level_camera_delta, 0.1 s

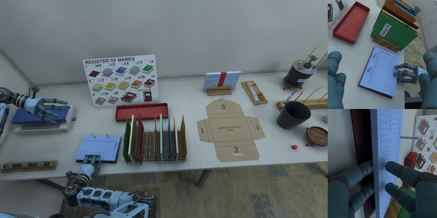R -383 877 326, 4 50 87, 2 -87 50, 12, tips 19 -16 132, 19 12 129, -19 12 129, -19 -16 132. L -518 669 478, 87 49 -6, 19 -43 -88, 112, tips 19 66 131, 19 -66 131, -19 -66 131, -19 66 131. Base. Camera 909, -3 81 58, 100 3 0

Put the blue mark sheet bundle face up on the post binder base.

R500496482501500500509t500497500i500505502m500505502r500498500 L500500500 B500500500
